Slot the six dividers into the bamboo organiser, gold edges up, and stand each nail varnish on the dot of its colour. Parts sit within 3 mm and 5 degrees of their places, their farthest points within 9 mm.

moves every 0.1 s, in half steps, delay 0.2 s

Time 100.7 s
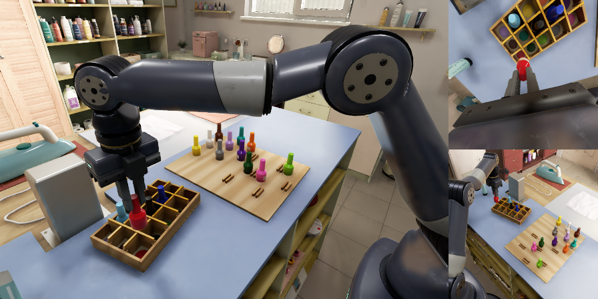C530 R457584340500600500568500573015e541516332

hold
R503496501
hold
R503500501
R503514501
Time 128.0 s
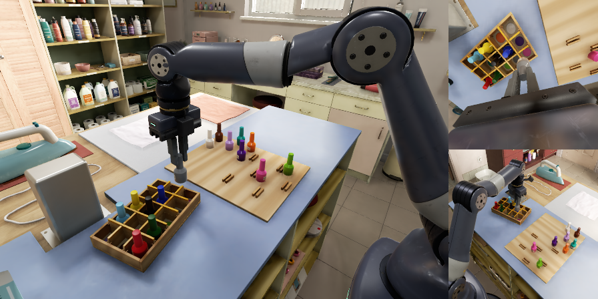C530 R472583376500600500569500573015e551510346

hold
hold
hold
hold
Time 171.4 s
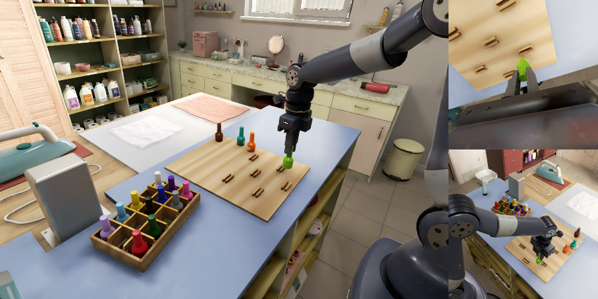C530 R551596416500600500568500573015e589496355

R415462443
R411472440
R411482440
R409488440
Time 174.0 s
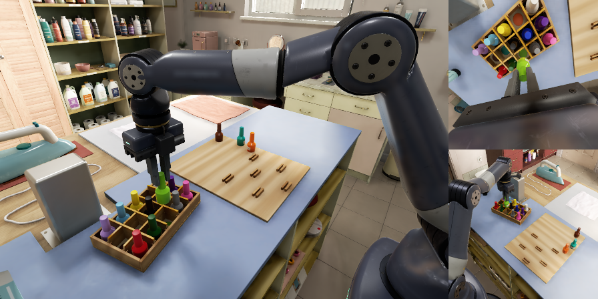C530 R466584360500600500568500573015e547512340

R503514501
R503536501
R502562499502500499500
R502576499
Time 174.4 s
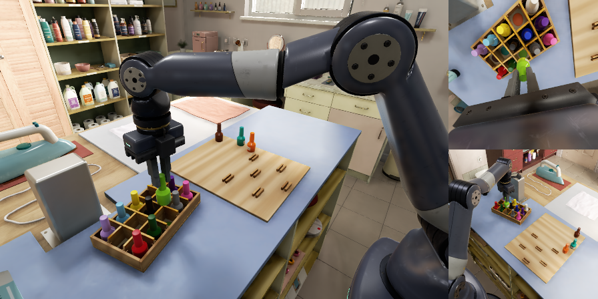C530 R466587360500600500568500573015e547512340

R502570499
R503552501
R503534501
R502522499501500502515
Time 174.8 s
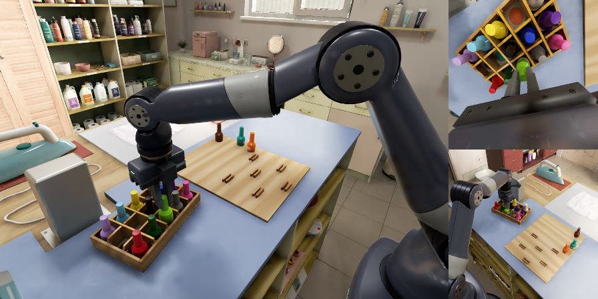C530 R465602360501600500568499573015e544515340

R502508499
hold
hold
hold
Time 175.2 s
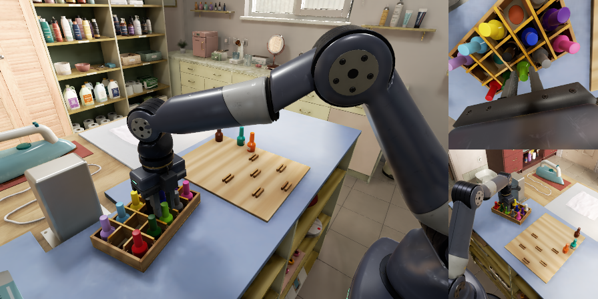C530 R465606360500600501568499573030e542516341

hold
R504480501
R506460504
R515438520
R529422541
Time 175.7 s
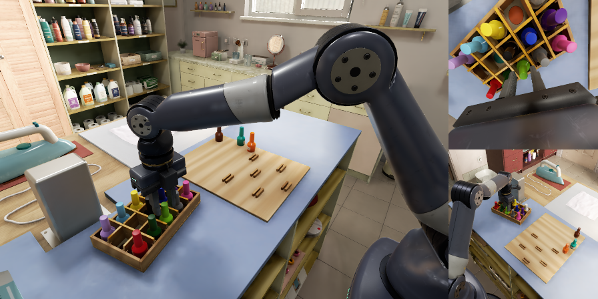C530 R466604360500600501568499573030e543516341

R544428561
R554444577
R559462585
R561472591501500502500
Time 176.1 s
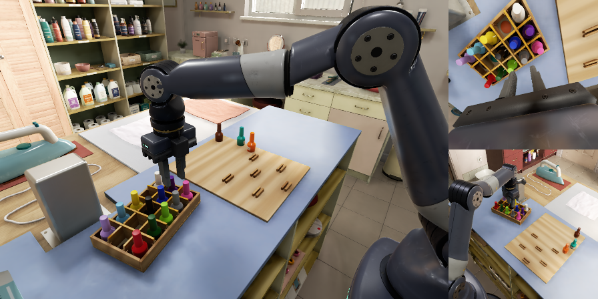C530 R472589370500600501568500573030e550510343

R561480591
R564486592503500501500
R564492594503500501500
R564494592503502503500
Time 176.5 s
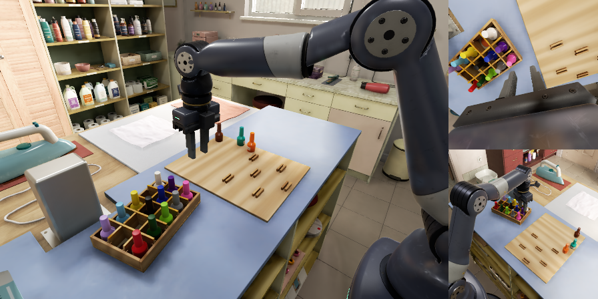C530 R485583390499600501568500573030e558506349

R562496593
R562500593503500501500
R562504593
R564504592503500501500
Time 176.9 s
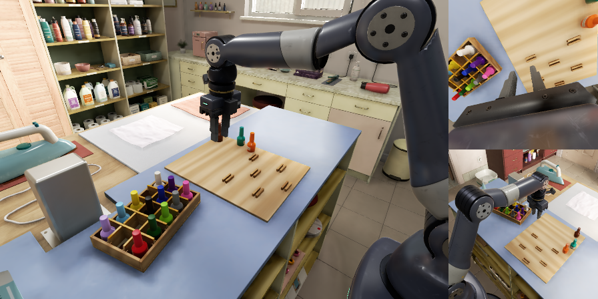C530 R499583411497600502569500573030e565505356

R564506592503500503500
R561510591
R561516591
R560524589503500501500
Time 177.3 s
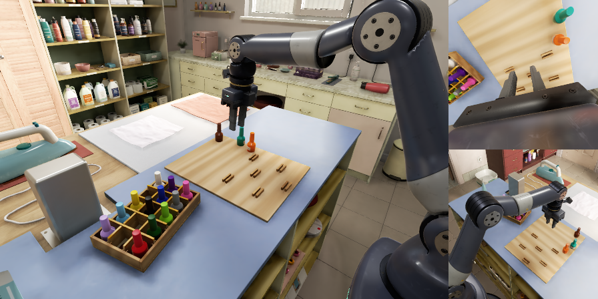C530 R512584431496600503569501573030e569507365

R556536582
R548546570
R531548546
R515538518
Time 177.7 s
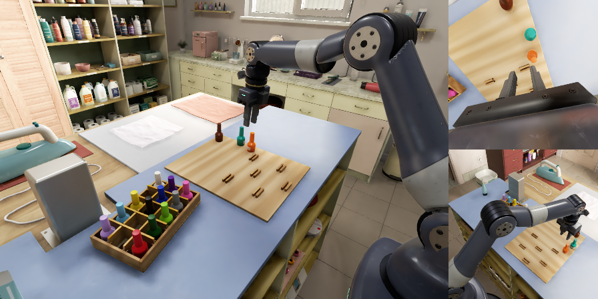C530 R525591450495600504568501573030e572513376

R505520502
hold
hold
hold
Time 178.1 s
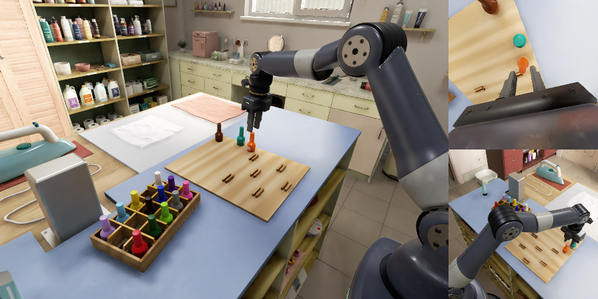C530 R528598455495600504568500573030e572517382

hold
hold
R499498496
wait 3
R502516499
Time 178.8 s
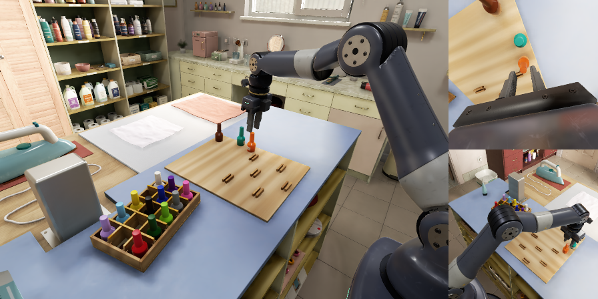C530 R527598454495600505568500573030e572517381

R500532500
R500536500
R501532497
R501520497
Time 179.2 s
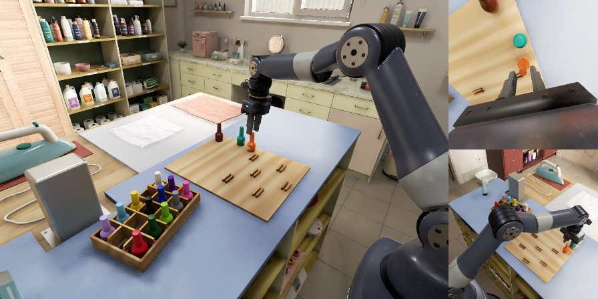C530 R527602455495600505568500573030e572518382

hold
hold
R502496499500500500470
hold
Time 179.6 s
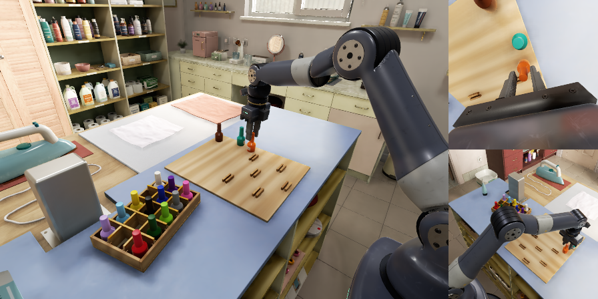C530 R527606454495600505568500573030e571519383

hold
hold
hold
hold
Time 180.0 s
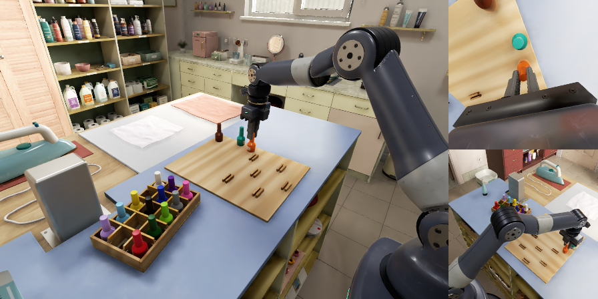C530 R527606455495600504568500573015e571519383

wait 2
R501482497
R498460494
R485434480
R466422463
R448428446
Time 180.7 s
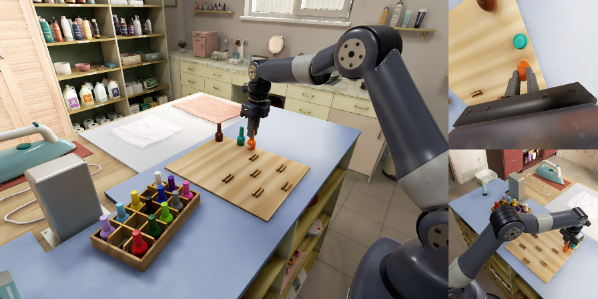C530 R527602454495600505568500573015e572518382

R435446434
R426460426
R425472424
R423480423
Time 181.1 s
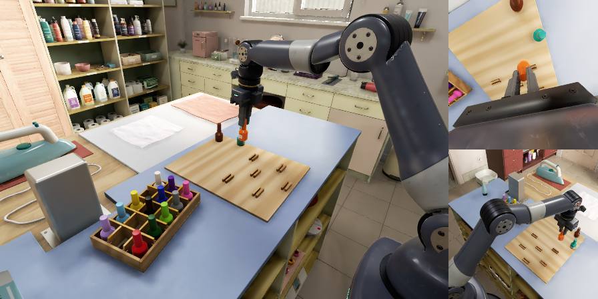C530 R516588444495600505568500573015e569513374

R420488422
R419492420
R423494423
R423496423
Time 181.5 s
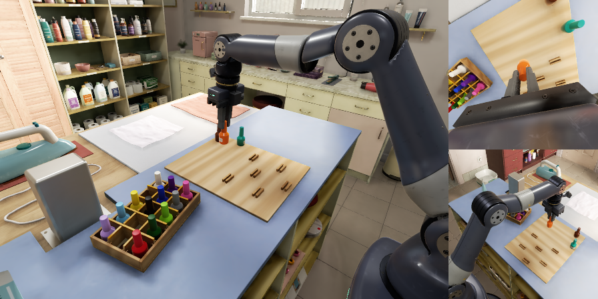C530 R498583427495600505568500573015e562511366

R422498421
R422498421
R420498422
R423498423
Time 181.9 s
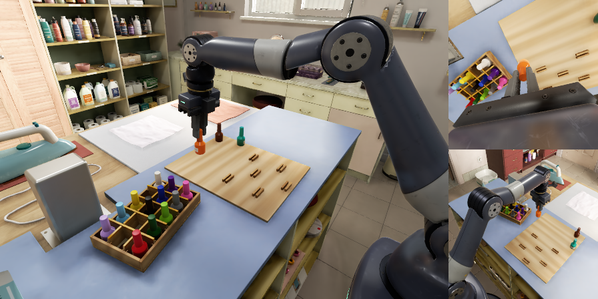C530 R480583410495600505569500573015e553514360

R423500423
R423500425
R429502429
R448502448
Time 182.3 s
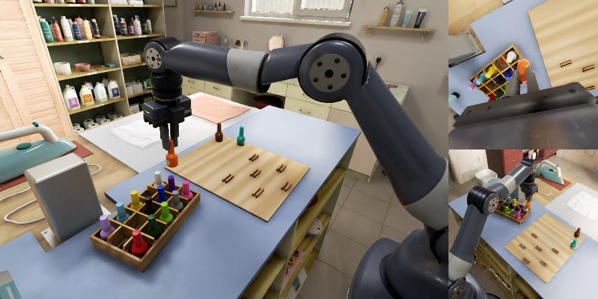C530 R462583392495600505569500573015e542521354

R467502467
R487502486
hold
hold
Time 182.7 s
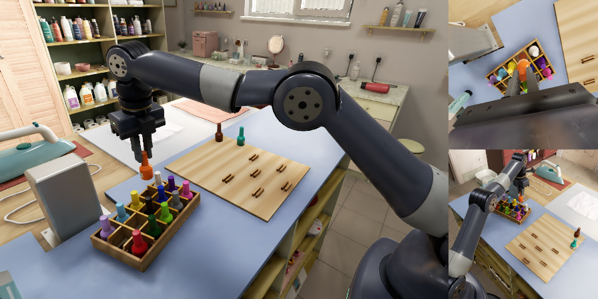C530 R450584380495600505569500573015e533531350

R504496501
R504500499
R503514501
R503534503
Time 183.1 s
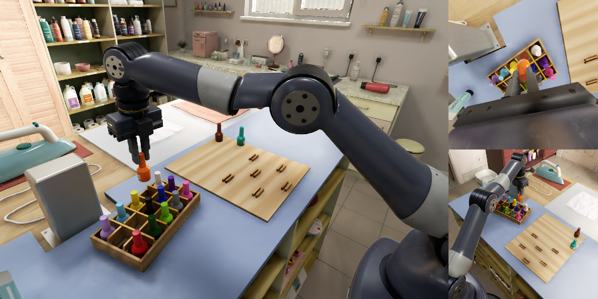C530 R449584380495600504568500573015e532532350

R505560502503500501500
R504576501
R504570499
R503556501
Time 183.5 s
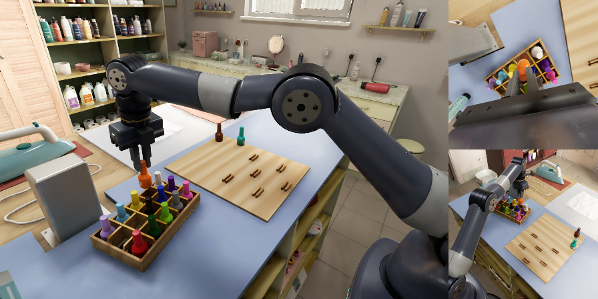C530 R449592380495600505568500573015e533531350

R503534501
R503520501500500500515
hold
R502500499
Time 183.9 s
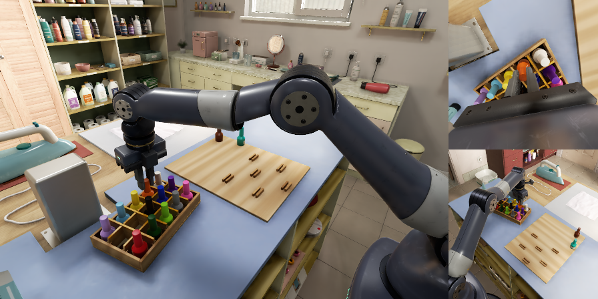C530 R449605380495600506568500573015e532532350

R502498499
hold
hold
hold
